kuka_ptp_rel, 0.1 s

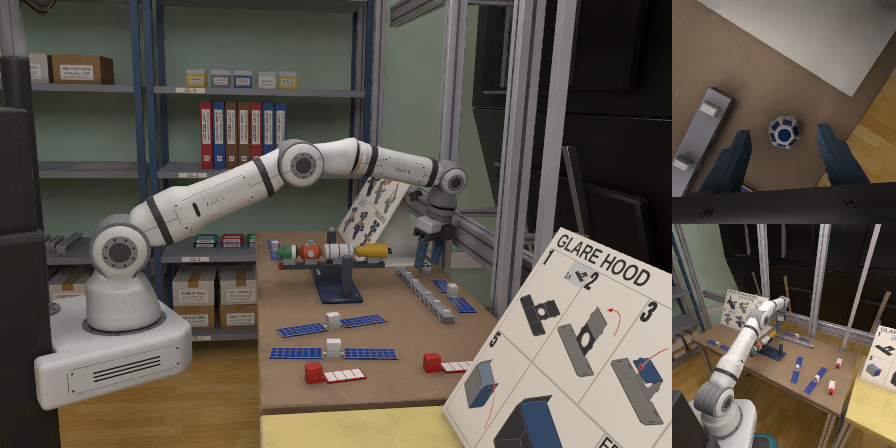R joints 19 61 41 12 84 -118, 752 -193 32, -2 23 -97, 99 12 1, 55. Torso joints 357. Base. Camera -297 -1170 429, 60 77 -21, 79 -61 2

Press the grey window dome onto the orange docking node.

PTP_REL {A1 -0.09, A2 0.02, A3 0.62, A4 0.03, A5 -0.65, A6 -0.04}
